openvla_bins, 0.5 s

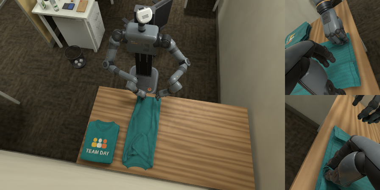R 0 14 1675, 2 41 91, 95 27 -14, 1, tips 17 34 124, 24 51 125, 6 52 125, -13 48 121. L 178 12 1578, -1 41 91, 98 -15 8, 64, tips 17 -6 123, 27 -87 125, 6 -87 125, -16 -87 121. Base. Camera 1557, 0 -41 -91

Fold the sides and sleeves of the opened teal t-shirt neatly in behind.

126 128 129 128 125 129 0 127 122 131 128 133 131 128 132 129 128 132 129 128 128 128 128 128 128 172 128 128 128 128 128 128 128 128 128 128 128 128 128 128 128
